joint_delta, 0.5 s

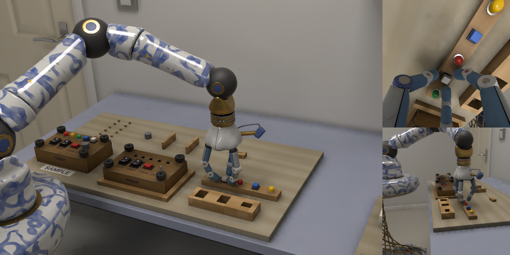R joints 7 62 -61 86 57 67 101, 448 -362 53, -1 0 -100, -100 0 1, 29, tips 0 -23 147, 20 11 147, -19 11 146. Torso joints 535. Base. Camera -598 -894 766, 77 46 -44, 48 -87 -7

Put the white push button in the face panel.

R502500500497499502500482t500511500i491495500m507496500 B500500500
